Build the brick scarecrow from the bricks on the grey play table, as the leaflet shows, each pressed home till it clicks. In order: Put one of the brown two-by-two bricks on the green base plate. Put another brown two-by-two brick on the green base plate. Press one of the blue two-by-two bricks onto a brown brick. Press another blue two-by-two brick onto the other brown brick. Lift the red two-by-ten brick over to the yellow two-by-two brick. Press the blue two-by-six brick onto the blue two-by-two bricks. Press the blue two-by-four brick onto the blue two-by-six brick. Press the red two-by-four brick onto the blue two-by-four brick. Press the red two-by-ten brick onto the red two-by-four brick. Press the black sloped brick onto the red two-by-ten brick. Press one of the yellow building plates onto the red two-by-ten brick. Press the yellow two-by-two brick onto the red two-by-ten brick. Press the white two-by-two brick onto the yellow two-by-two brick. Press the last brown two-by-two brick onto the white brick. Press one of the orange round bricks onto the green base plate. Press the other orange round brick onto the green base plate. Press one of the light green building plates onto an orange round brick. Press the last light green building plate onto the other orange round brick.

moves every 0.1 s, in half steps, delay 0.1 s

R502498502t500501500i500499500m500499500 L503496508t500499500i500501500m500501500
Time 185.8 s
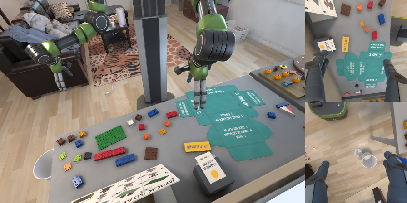C547 R355634429500600500509500400126t500425646i512574647m488574647e414566476 L532601359500600500491500600126t500575645i512426647m488426647e539514422

R504498499500498500500t500509500i500491500m500491500 L499500506498502500500t500491500i500509500m500509500
R507498495498494498500t500512500i500488500m500488500 L495504505496506503500t500488500i500512500m500512500
R510496486496488499500t500511500i500489500m500489500 L484512503493514505500t500489500i500511500m500511500
R516496477495482497500t500510499i500490499m500490499 L476518500489522508500t500489500i500511500m500511500
R523494466493474497500t500511500i500489500m500489500 L463526498485534509500t500489500i500511500m500511500
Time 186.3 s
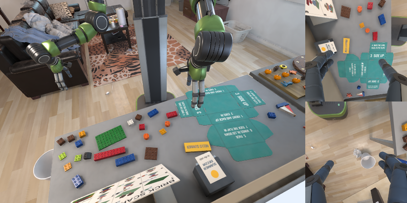C547 R356634427501600499513499401107t500437646i512561647m488561647e415566476 L530603358498600498496502600108t500563646i512438647m488438647e539515423

R531492454491466495500t500511500i500489500m500489500 L455532497482542511500t500489500i500511500m500511500
R538490447489458494500t500512500i500488500m500488500 L447536499480548511500t500489500i500511500m500511500
R541490443489454494500t500511500i500489500m500489500 L444538503480552511500t500489500i500511500m500511500
R545490444491452493500t500511500i500489500m500489500 L442536507480554511500t500489500i500511500m500511500
R547488443491450495500t500511500i500489500m500489500 L443534511482556511500t500489500i500511500m500511500
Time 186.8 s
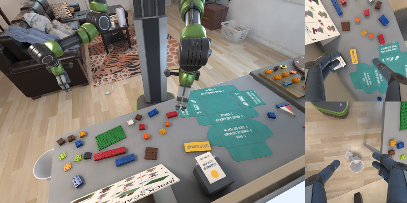C547 R363632417506600494539492408074t500453646i512545647m488545647e417567475 L519610356488598487527516595076t500547646i512454647m488454647e534525428

R548486445491450495500t500504500i500497500m500497500 L446532517481556509500t500497500i500502500m500502500
R550486447491450495500t500514498i500489499m500489499 L449528521483556509500t500488498i500510499m500510499
R551486451493450495500t500503500i500498500m500498500 L449528525485556507500t500498500i500502500m500502500
R553486453493450497500t500512498i500490499m500490499 L452524528485556507500t500488498i500510499m500510499
R553486455493450497500t500497500i500501500m500501500 L455524532487556504500t500501500i500501500m500501500
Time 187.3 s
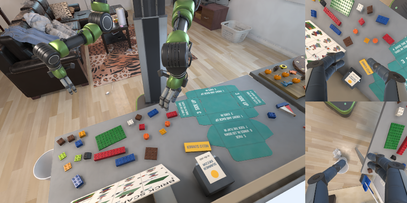C547 R374630405512599492569485429051t500466645i512535647m488535647e421567473 L507617359476595483561529573054t500536645i512464647m488464647e530537438

R554486457493452497500t500497500 L457522535486556502500
R554486459494452499500 L460520539488556500500i500497500m500497500
R554486461496450501500 L462518543488558500500
R555484463496450501500 L467516546489558498500
R555482463496450501500 L471516547489558498500
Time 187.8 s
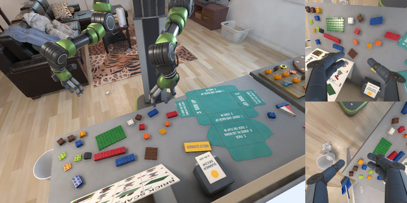C547 R385627396516599494590483459054t500464645i512535646m488535646e424567473 L498622367468594486585535539054t500536645i512465646m488465646e527547448

R555482465496450501500 L476514551489556496500
R555484467496450503500 L480512552491556493500
R556482468497450505500 L483510554490556491500
R556482468497450505500 L487508555492558489500
R556482470497450505500 L491506556492558489500
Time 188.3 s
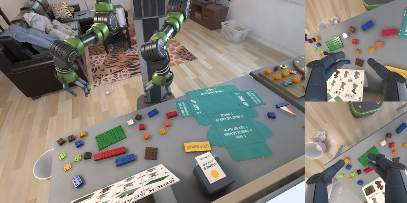C547 R397624388516599498599484495054t500464645i512535646m488535646e428568472 L492625377468595494595532498055t500536645i512464646m488464646e526556460

R556482470497450507500 L495504556492556487500
R554480473495450507500 L499502555492556487500
R555480475495452509500 L503500554493556485500
R555480475495452509500 L509498555493554483500
R557480474497452509500 L511494555493554481500
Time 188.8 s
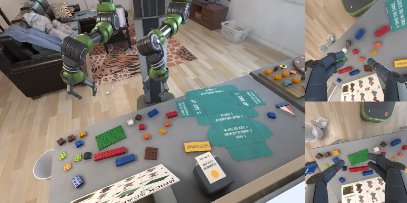C547 R408621382511599501594489531054t500464645i512535646m488535646e431568473 L491626388476597501588522457055t500536645i512464646m488464646e527562472

R557480476498452511500 L515492554492554479500
R555478477496454511500 L519488552492552477500
R549480480496458511500 L520488545492548479500
R540482483497466509500 L519488539493542481500
R531486489497474507500 L515488530495532485500
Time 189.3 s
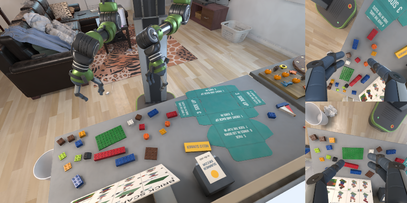C547 R419617377503600501579497561054t500464645i512535646m488535646e434568473 L495624399493600501568506427055t500536645i512464646m488464646e531567484

R521490492497482505500 L512490522496522488500
R513494496498488502500 L508494513499514492500
R508496499
L503498504500502498500
hold
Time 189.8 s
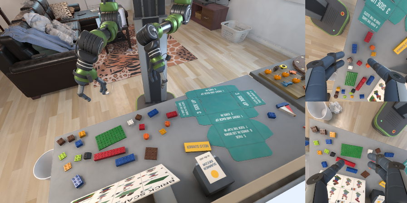C547 R423615375500600500572500569054t500464645i512535646m488535646e435568474 L497623402500600500557500418055t500536645i512464646m488464646e533569490

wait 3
R501498504 L501498504
R503496506 L503498506
hold
L503498504
hold
hold
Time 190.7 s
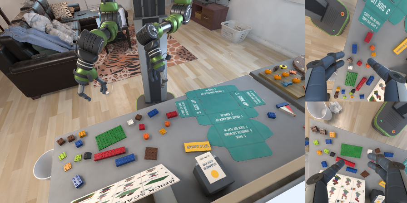C547 R423615376500600500572500569054t500464645i512535646m488535646e435568474 L497622403500600500557500418055t500536645i512464646m488464646e534569490

R500500502
B505500501
B514499504
B523498506
B532497508
B539497510
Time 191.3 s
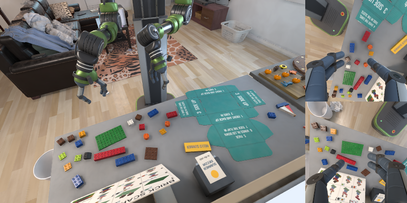C547 R425614369500600500571500570054t500464645i512535646m488535646e436568468 L499622397500600500558500419055t500536645i512464646m488464646e534569485

B546496512
B550496513
B554496513
L501498504 B555496514
B555495514
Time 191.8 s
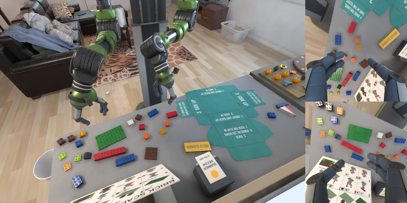C547 R432615339500600500568500573054t500464645i512535646m488535646e439568441 L505622371500600500562500421055t500536645i512464646m488464646e536569463

B554496514
B551496513
B546497512
B540497511
B533497509
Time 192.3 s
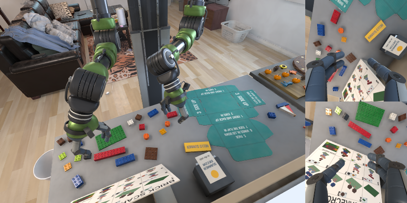C547 R442615309500600500564500577054t500464645i512535646m488535646e443568412 L513623344500600500566500425055t500536645i512464646m488464646e539569438

B525497507
B516499504
B507500502
hold
hold
